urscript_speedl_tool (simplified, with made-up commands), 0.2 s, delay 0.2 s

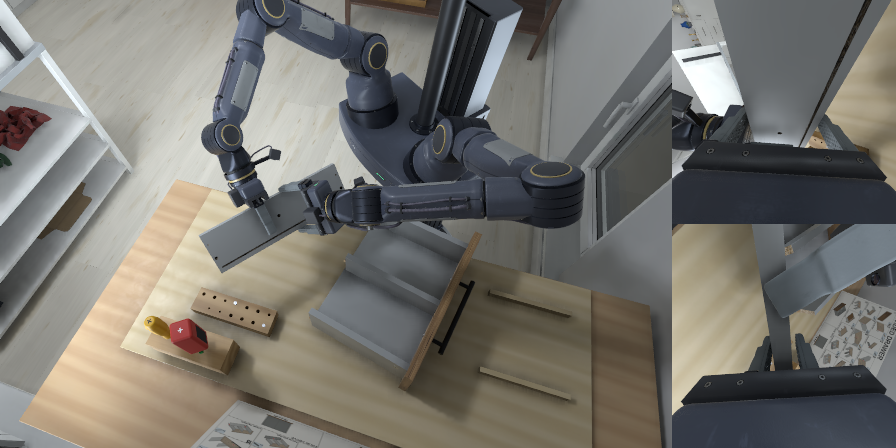R -169 787 458, 36 77 -53, 42 -64 -64, 32. L -109 772 497, -73 58 34, 36 77 -53, 100. Base. Camera 988, -1 86 51, 100 2 0

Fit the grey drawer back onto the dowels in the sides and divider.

right: speedl(in_tool([-0.002, -0.001, -0.001, 0.00, 0.00, 0.00]), a=5)
right: rq_move(255)
left: speedl(in_tool([0.000, 0.000, 0.000, 0.00, 0.00, 0.00]), a=5)
left: rq_move(47)
set_base([0.000, 0.000, 0.00])
